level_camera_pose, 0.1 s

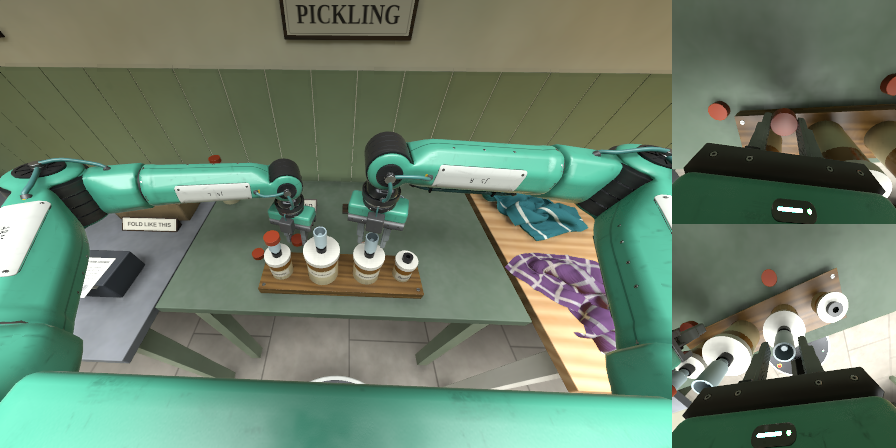R 83 410 319, 0 100 1, 97 0 -26, 41. L -111 507 396, 0 100 0, 97 0 -26, 36. Base. Camera 589, 0 74 67, 100 0 0
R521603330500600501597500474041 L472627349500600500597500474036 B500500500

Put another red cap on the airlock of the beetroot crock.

R521596330500600501597500474041 L473625349500600500597500474030
